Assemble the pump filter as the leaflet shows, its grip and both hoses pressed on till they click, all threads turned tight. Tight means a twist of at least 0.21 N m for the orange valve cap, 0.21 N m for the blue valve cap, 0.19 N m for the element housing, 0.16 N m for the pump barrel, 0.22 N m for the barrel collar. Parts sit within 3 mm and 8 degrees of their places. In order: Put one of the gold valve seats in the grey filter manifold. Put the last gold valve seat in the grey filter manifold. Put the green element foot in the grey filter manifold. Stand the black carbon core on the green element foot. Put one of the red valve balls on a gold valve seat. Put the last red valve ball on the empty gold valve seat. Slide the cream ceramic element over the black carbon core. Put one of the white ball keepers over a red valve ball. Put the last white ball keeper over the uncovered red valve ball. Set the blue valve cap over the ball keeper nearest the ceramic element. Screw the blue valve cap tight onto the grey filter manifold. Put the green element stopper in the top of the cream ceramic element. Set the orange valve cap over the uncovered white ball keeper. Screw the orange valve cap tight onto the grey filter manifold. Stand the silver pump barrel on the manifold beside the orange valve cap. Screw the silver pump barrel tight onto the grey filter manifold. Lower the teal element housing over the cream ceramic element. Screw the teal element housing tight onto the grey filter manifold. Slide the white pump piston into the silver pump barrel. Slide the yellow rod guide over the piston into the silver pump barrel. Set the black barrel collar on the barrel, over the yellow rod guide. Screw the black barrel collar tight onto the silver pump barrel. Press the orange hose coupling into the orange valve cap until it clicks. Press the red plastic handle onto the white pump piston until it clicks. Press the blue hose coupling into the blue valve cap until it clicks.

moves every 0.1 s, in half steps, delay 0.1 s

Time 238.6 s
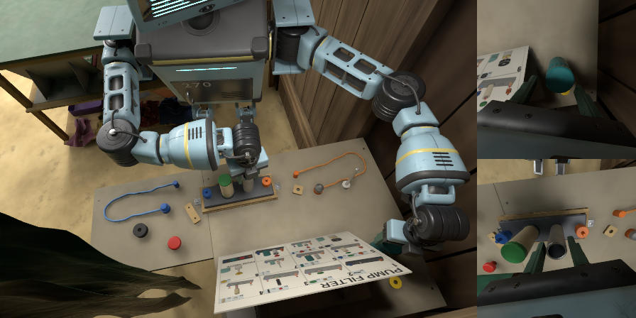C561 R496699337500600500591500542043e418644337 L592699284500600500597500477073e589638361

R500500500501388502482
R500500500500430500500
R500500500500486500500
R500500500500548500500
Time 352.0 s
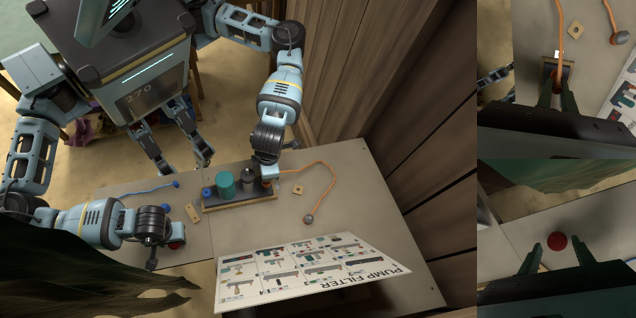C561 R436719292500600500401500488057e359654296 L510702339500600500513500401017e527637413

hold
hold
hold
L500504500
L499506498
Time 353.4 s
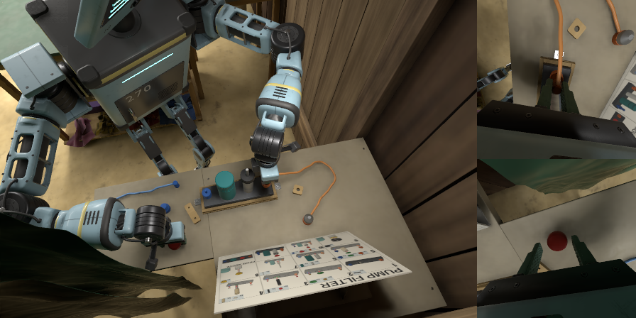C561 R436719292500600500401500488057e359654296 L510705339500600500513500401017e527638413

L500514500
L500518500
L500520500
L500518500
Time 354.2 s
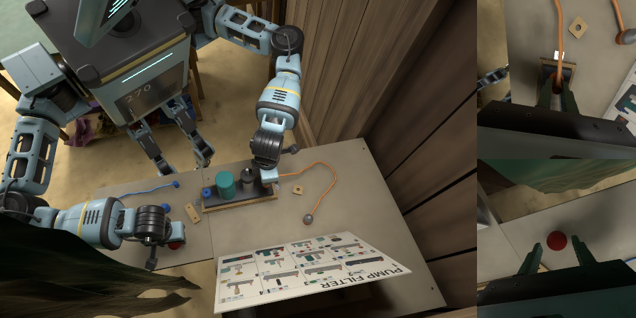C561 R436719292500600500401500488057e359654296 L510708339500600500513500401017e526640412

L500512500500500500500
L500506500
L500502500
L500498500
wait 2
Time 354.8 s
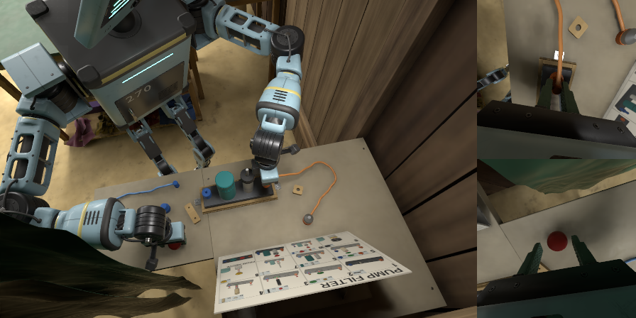C561 R436719292500600500401500488057e359654296 L510708339500600500513500401017e527640412

R498510501
R498520501 L500500500500500500511
R497524500
R500520500500500500474 L500500500500498500500
R500512500
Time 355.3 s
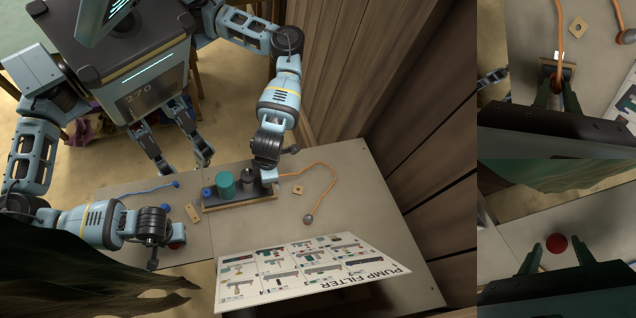C561 R436722292500600500401500488057e359655296 L510708339500600500513500401028e527640413

hold
R500502500500498500500
hold
hold
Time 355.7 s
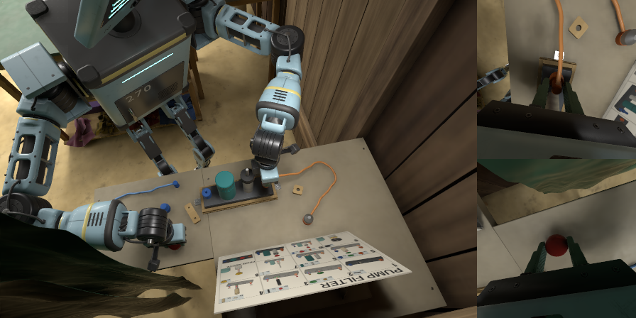C561 R436723292500600500401500488040e359656296 L510708339500600500514500401028e527640413

L500500500
L500486500
R500500500 L500468500
R500484500 L504444502
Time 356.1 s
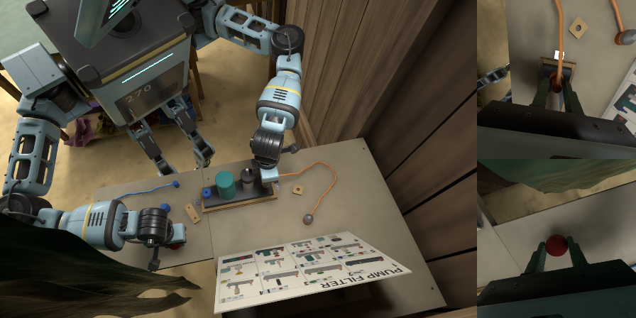C561 R436723292500600500401500487040e359656296 L510706339500600500514500401028e527640413

R501464502 L512428506500502500500
R515436509e511468494 L540434519500516500500
R530420522 L568456533501532502500
R552414538500498500500 L590488542501544502500
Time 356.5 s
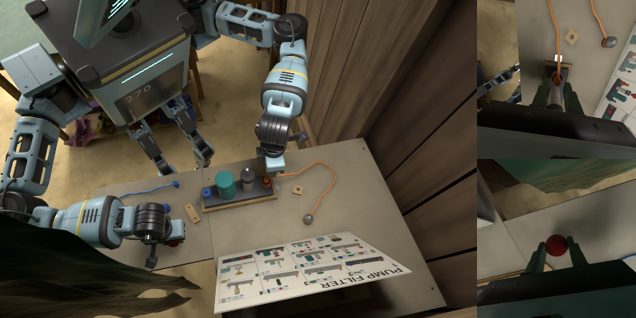C561 R438714294500600500401500487040e360653296 L516693342500600500505500400028e528633416

R568420551500496500500 L595514545503552500500
R578430558500492500500 L591530543503552500500
R583438562500490500500e590470512 L579534537500544500500e517512538
R587444564501492502500e596468519 L555540526500526500500
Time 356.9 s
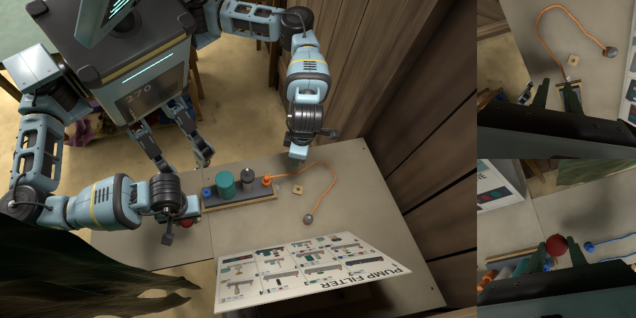C561 R452697305500600500401500483040e373646296 L535696351499600500469500405028e534635426

R589446566500492500500e596470527 L531538514
R587448564502492499500e593472532 L512524506
R587448564500492497500
R587450567500492500500 L498500501
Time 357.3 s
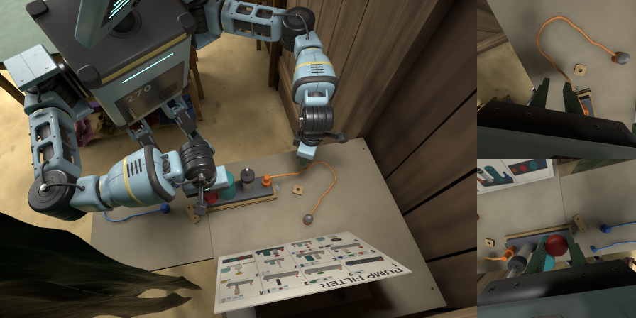C561 R471685319500600500403500477040e394640301 L541702354499600500463500407028e535638430

R587450567500490500500
R582458560500492500500
R573470555499494498500
R549492538
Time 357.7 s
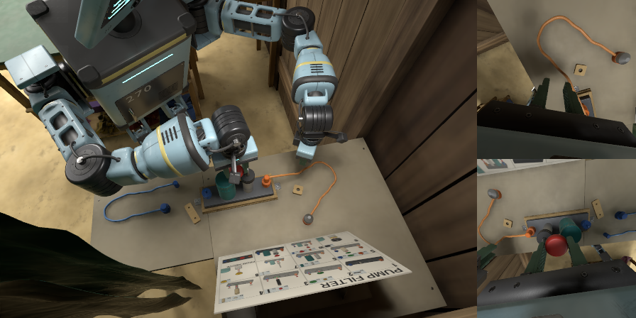C561 R489676333499600500404499471040e413634313 L541702354500600500463500407028e535638430

R529510521e527496525
R512512506
R504504502
hold
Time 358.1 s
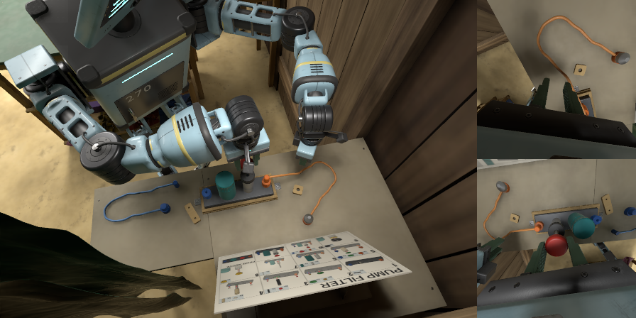C561 R495676337500600500404500470040e420632320 L541702354500600500463500407028e535638430

hold
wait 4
R502504499
R502508499
R500510500
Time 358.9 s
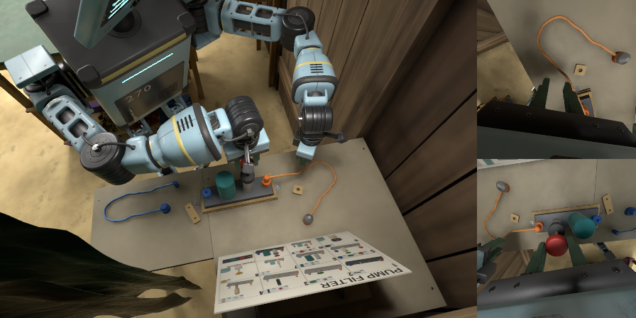C561 R495677337500600500404500470040e420633320 L541702354500600500463500407028e535638430

R500512500
R499512498
hold
R500502500
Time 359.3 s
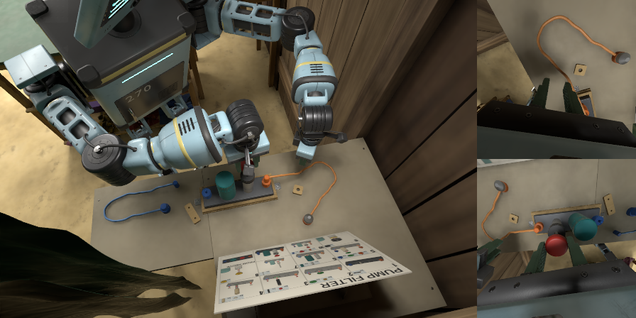C561 R495679337500600500405500470040e420634319 L541702354500600500463500407028e535638430

hold
hold
R500504500
R500510500
R500514500
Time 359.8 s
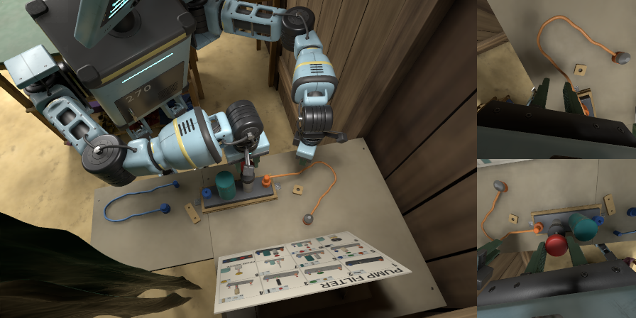C561 R495680337500600500404500470040e420635319 L541702354500600500463500407028e535638430

R500514500
R500514500
R500518500
R500520500 L502502499
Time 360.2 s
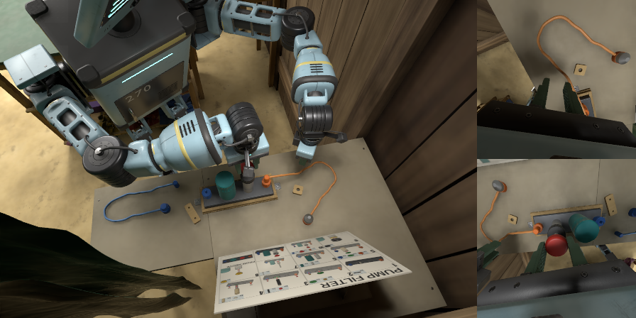C561 R495681337501600499404500470040e420636319 L541702354500600500463500407028e535638430

hold
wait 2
R500510500
R500504500
R501498502
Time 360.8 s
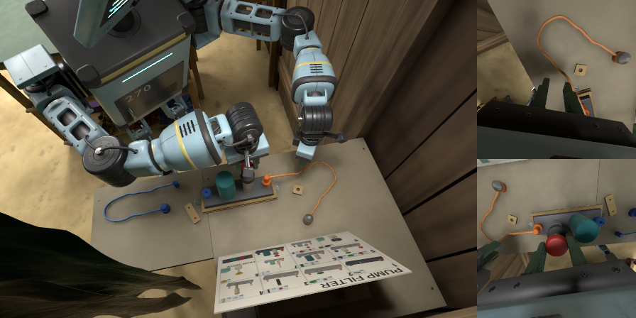C561 R495682337500600499404500470040e420636319 L541702354500600500463500407028e535638430

R501494502
R500492500
hold
hold
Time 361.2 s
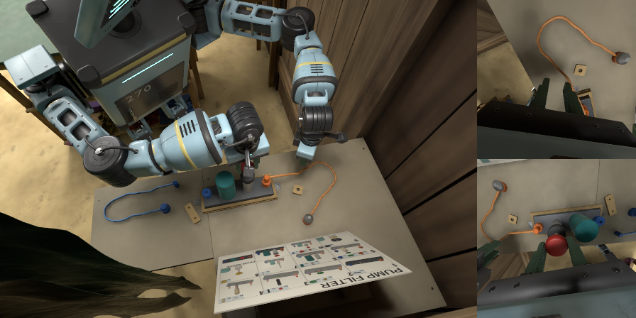C561 R495681337500600500405500470040e420635319 L541702354500600500463500407028e535638430

hold
R500504500
R500508500500500500512
hold
hold
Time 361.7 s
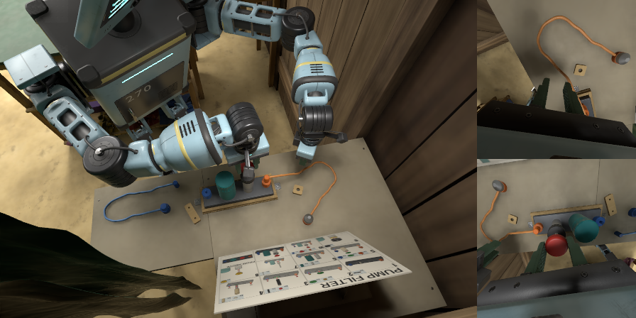C561 R495681337500600500404500470040e420636319 L541702354500600500463500407028e535638430

L500500500
R500498500
R498482501
R498462501500498500500
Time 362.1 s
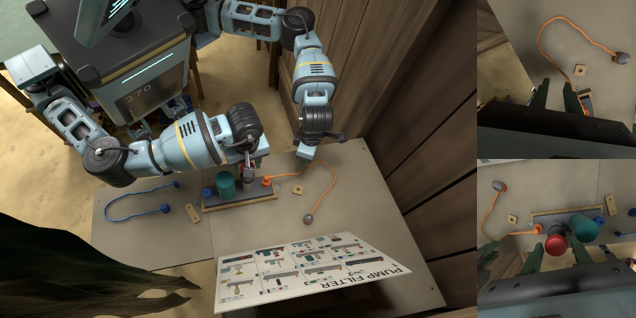C561 R495681337500600500404500470052e420636319 L541702354500600500463500407028e535638430

R490434503
R475420504500496500500e483454491
R458446505500474500500
R448486505501448502500
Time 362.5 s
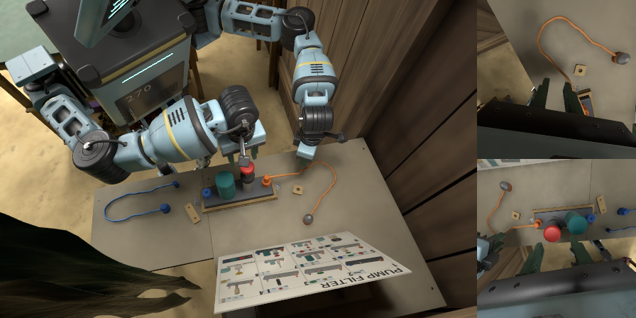C561 R491667337501600500406501466052e419629319 L541702354500600500463500407028e535638430

R457510503501424502500
R470514503501410502500
R472518504500402503500e479512483
R470522503498400501490e478512482
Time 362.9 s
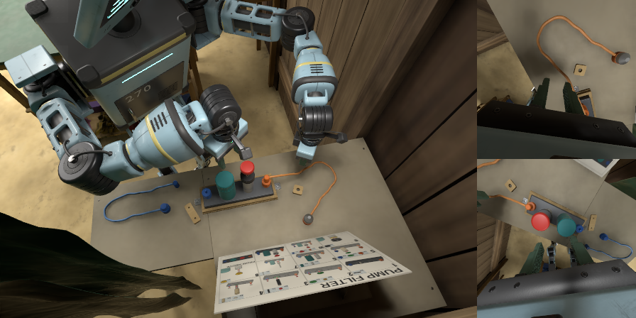C561 R483669338500600500440500420052e412631313 L541702354500600500463500407028e535638430

R465526504500402500500e473520478
R461534505501402502500e470524478
R455538504500402503500
R451542505498402501500
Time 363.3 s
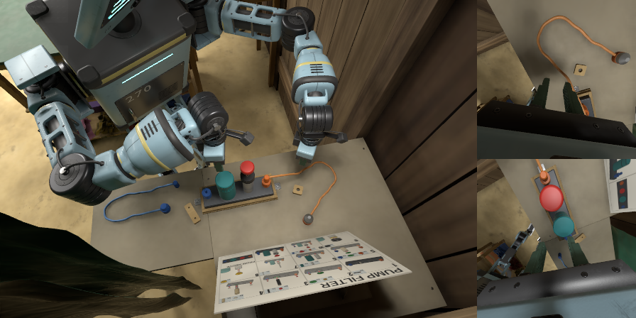C561 R475675339500600500510500401042e406634308 L541702354500600500463500407028e535638430

R449546506501400502500
R451546505501400502500
R451546505498400501500e460522481
R449546506498402501500e458520482
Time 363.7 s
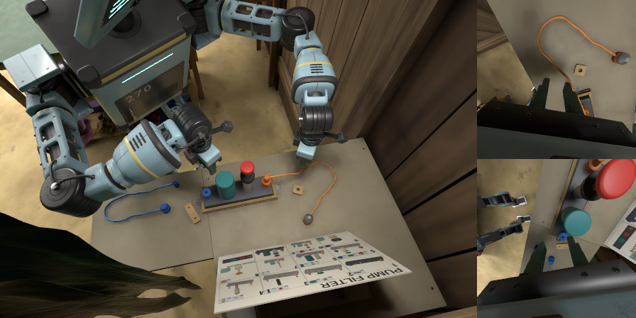C561 R464685340500600500575500434042e398641303 L541702354500600500463500407028e535638430

R449544506501402502500e461522485
R449546506501402502500e459524486
R452544504500400500500
R454542503498400501491
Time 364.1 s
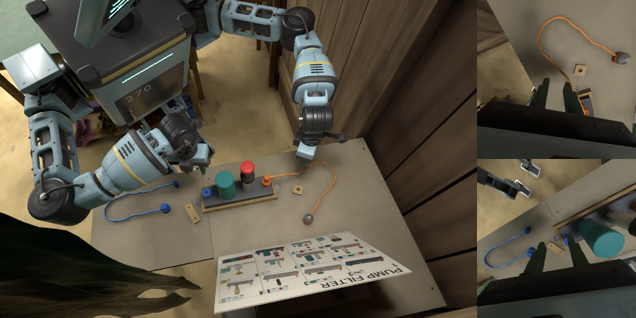C561 R453695342500600500600500502042e389646300 L541702354500600500463500407028e535638430

R458538505500402503500
R464534505500402503500
R470528503500402500500
R472526504500400500500e475500494
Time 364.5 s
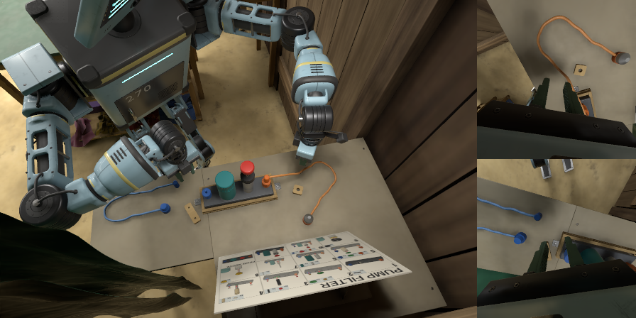C561 R444703342500600500572500569033e382650298 L541702354500600500463500407028e535638430

R474524502500400503500
R475526504501408502500
R462544504500440500500
R450562504500476500500
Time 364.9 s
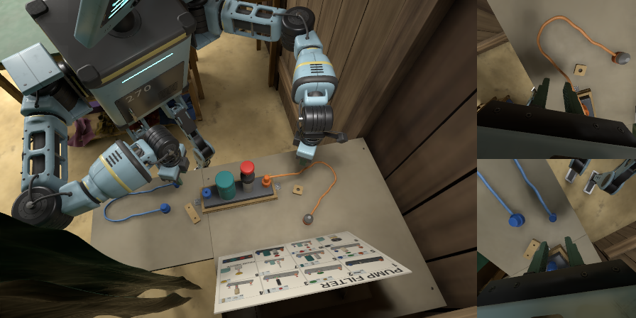C561 R438709343500600500512500599033e377651297 L541702354500600500463500407028e535638430

R458556505
R478542504
R493522501
hold
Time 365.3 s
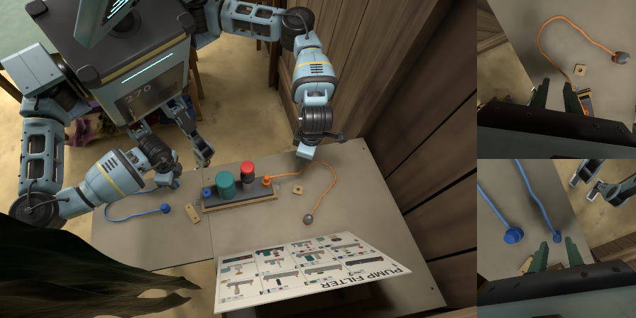C561 R431719344500600500507500600033e370657297 L541702354500600500463500407028e535638430

R500500500
hold
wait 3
R495512504
R492524506
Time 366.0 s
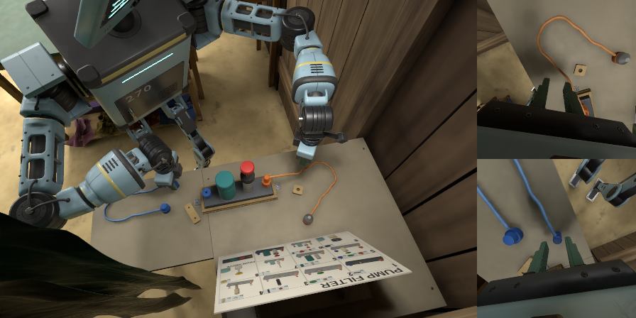C561 R431720344500600500507500600033e370657297 L541702354500600500463500407028e535638430

R494530505
R498528501
R500518500
hold
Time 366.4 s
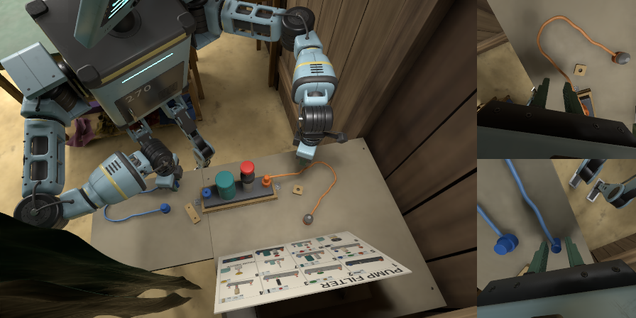C561 R430726345500600500507500600033e369661298 L541702354500600500463500407028e535638430

R500502500
R500500500500500500476
hold
hold
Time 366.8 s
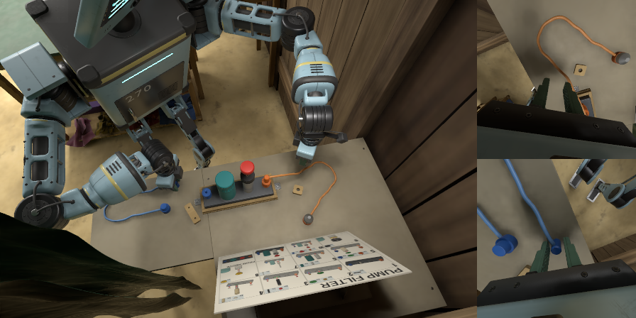C561 R430726345500600500507500600021e369661298 L541702354500600500463500407028e535638430

R500500500
R500498500
R502482499500498500500
R508464497
R526450488
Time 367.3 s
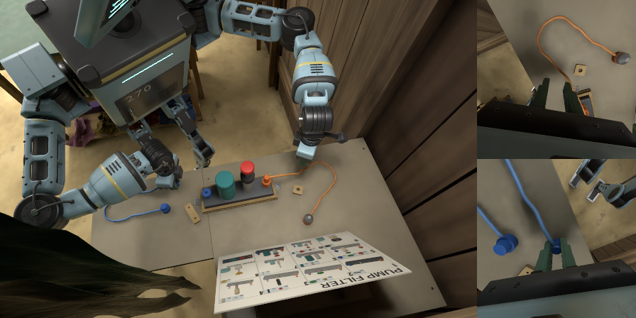C561 R430725345500600500506500600017e369660298 L541702354500600500463500407028e535638430

R545444480
R558442473
R564446471e540464499
R565450470e545464503
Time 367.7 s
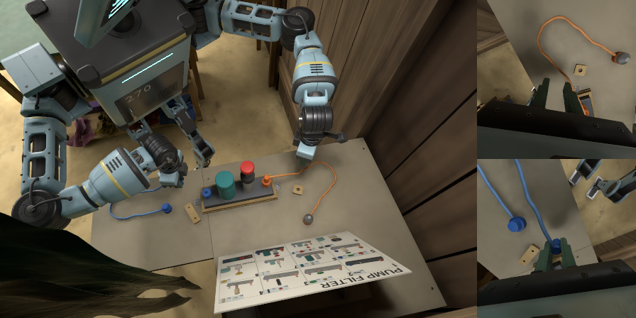C561 R438713341500600500506500600017e375654297 L541702354500600500463500407028e535638430

R568454470
R570458469499502498500
R567466469
R550488476
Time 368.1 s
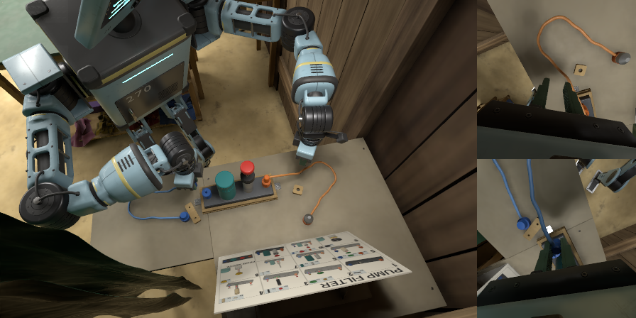C561 R453703334500600500507500600017e384648298 L541702354500600500463500407028e535638430

R529508485500500500500
R512512493
hold
hold
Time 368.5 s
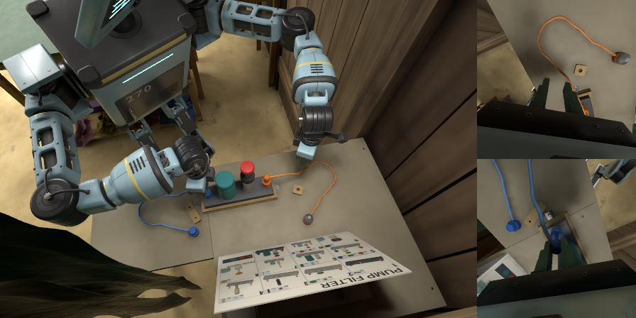C561 R461703331500600500507500600017e389647300 L541702354500600500463500407028e535638430

hold
hold
hold
hold
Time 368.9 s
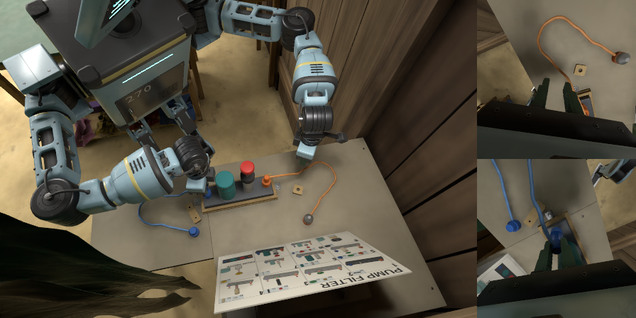C561 R461703331500600500507500600017e389647300 L541702354500600500463500407028e535638430

hold
hold
hold
R498502501
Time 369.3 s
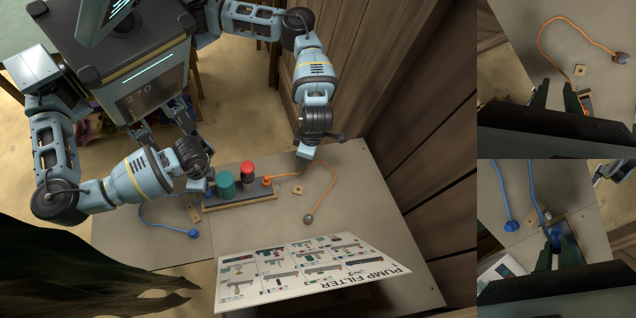C561 R461703331500600500507500600017e389647300 L541702354500600500463500407028e535638430

R496504501
R497508500
R499512498
R500514500
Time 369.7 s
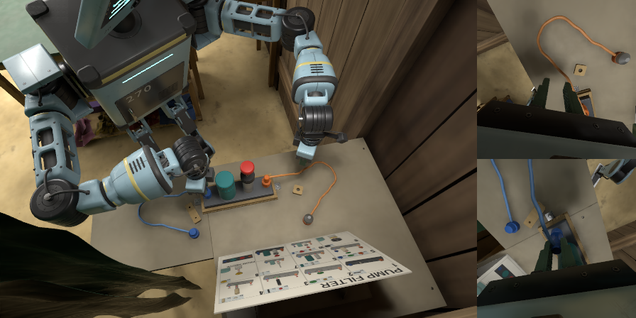C561 R460704331500600500507500600017e389648300 L541702354500600500463500407028e535638430

R500512500
hold
hold
hold
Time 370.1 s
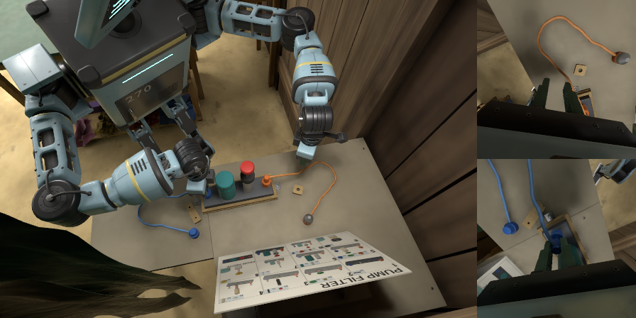C561 R460706331500600500507500600017e389649300 L541702354500600500463500407028e535638430

R500506500
R500512500
R500514500
R500518500
R500516500
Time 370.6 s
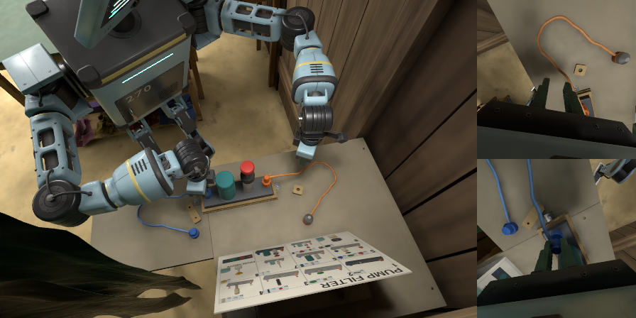C561 R460707331501600500507500600017e389650300 L541702354500600500463500407028e535638430

R500518500
R500522500
R500524500
R500522500
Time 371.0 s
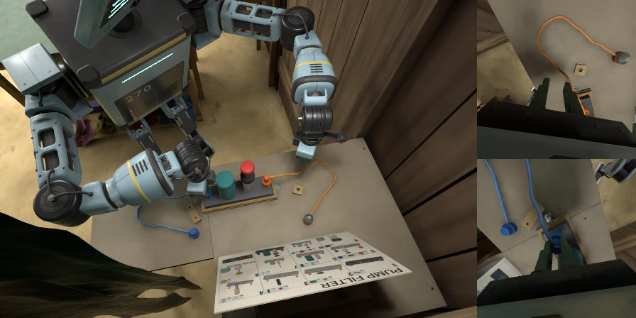C561 R460708331501600500507500600017e389651300 L541702354500600500463500407028e535638430

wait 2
R500512500
R500508500
R500502500
R500498500
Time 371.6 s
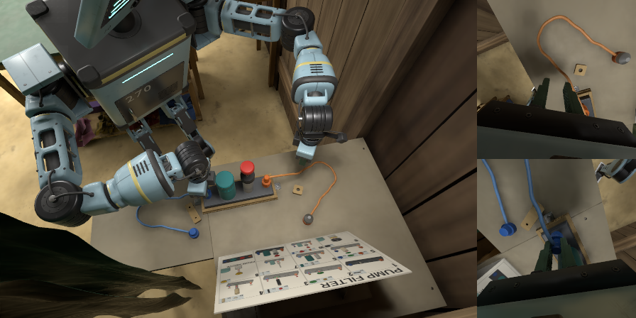C561 R460709331500600500507500600017e389651300 L541702354500600500463500407028e535638430

hold
hold
L512500509
R500500500500500500511 L526500520
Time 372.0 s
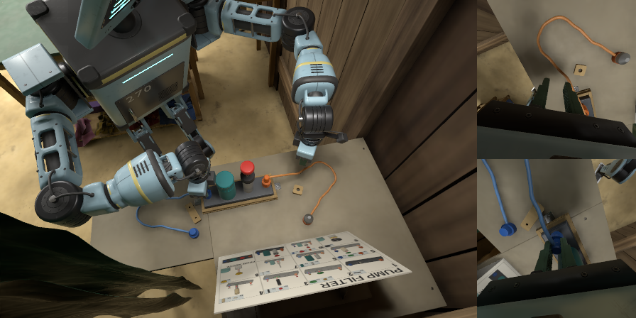C561 R460709331500600500507500600017e389651300 L542702354500600500463500407028e535638430

L538500533
R500500500500498500500 L545500539
L543502535
L534502527
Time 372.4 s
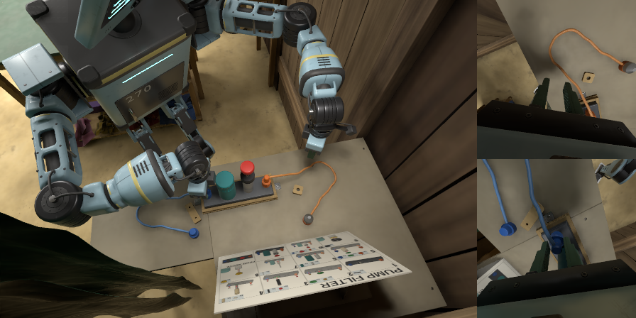C561 R460709331500600500506500600028e389651300 L550702361500600500463500407028e537638435

L518500517
hold
L500500500
R500498500
R500486500
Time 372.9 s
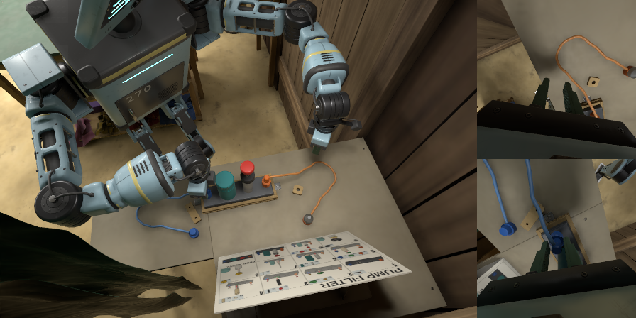C561 R460709331500600500506500600028e389651300 L553702364500600500463500407028e538638439

R500470500
R499446496e500464497
R496426488
R489418466500506500500
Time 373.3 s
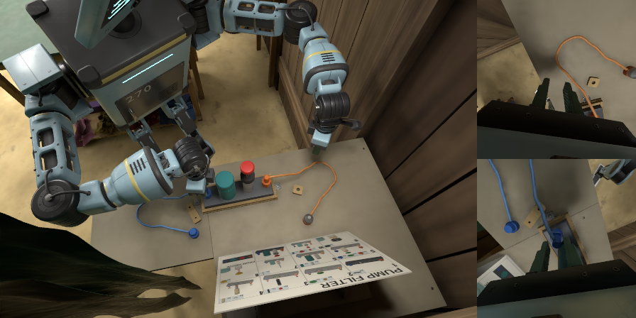C561 R460702330500600500506500600028e389647300 L553702364500600500463500407028e538638439

R480424442501516502500
R476434423500534500500
R473444412500550500500
R473456410500552500500
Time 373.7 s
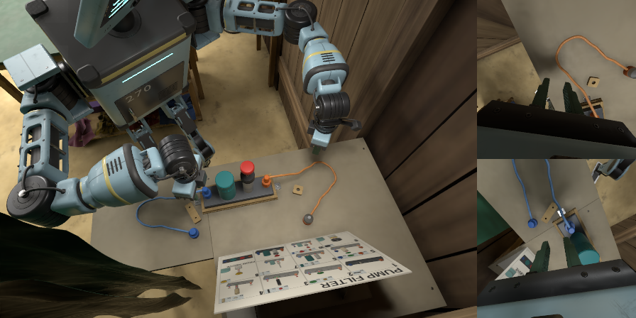C561 R457686319500600500519500598028e383639297 L553702364500600500463500407028e538638439

R474466414500546500500e464478493
R477476432500534500500
R485484451498524501500
R492492473498512501500
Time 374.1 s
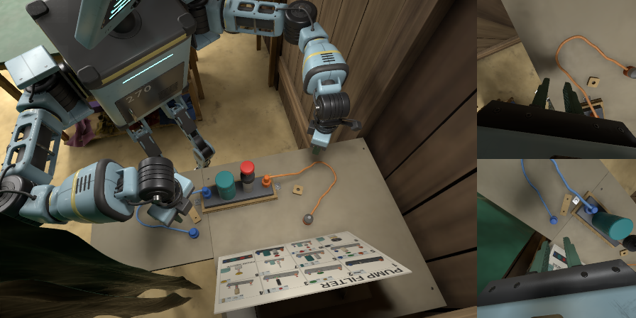C561 R451678301501600500551499586028e375635296 L553702364500600500463500407028e538639439

hold
R500500500
hold
hold
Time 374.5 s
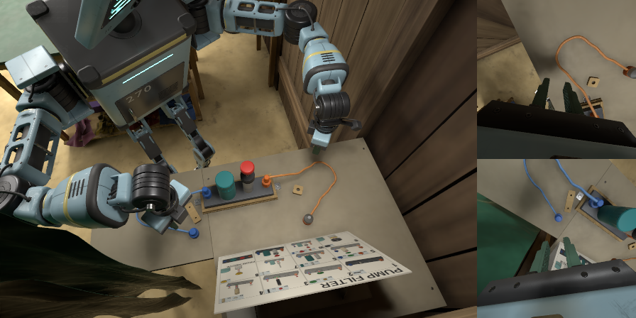C561 R450677298500600500555500583028e374634296 L553702364500600500463500407028e538638439

hold
hold
hold
hold
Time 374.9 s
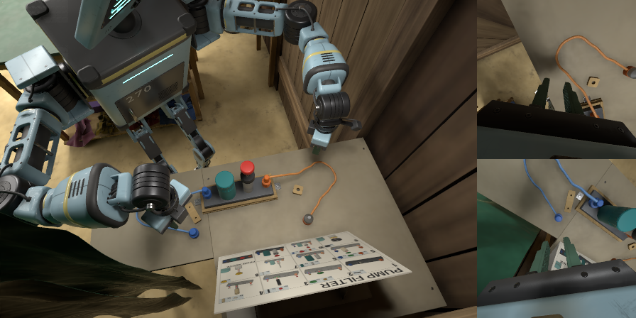C561 R450677298500600500555500583028e374634296 L553702364500600500463500407028e538638439

hold
hold
hold
hold
